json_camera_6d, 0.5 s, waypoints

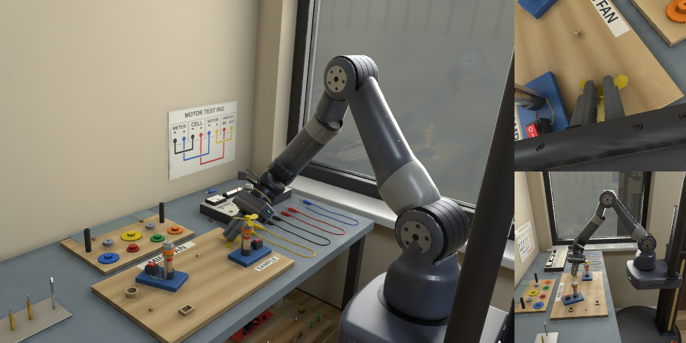R -72 166 1163, -63 75 -21, -60 -30 75, 11. Base. Camera 586, 6 -94 -33
{"arm": {"position": [-0.072, 0.166, 1.163], "rotation": [-0.496, -0.594, -0.634, -0.597, -0.297, 0.745], "gripper": 0.011}, "base": [0.000, 0.000, 0.000]}

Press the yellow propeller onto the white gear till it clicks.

{"arm": {"position": [-0.070, 0.131, 1.151], "rotation": [-0.494, -0.592, -0.637, -0.604, -0.294, 0.741], "gripper": 0.000}, "base": [0.000, 0.000, 0.000]}
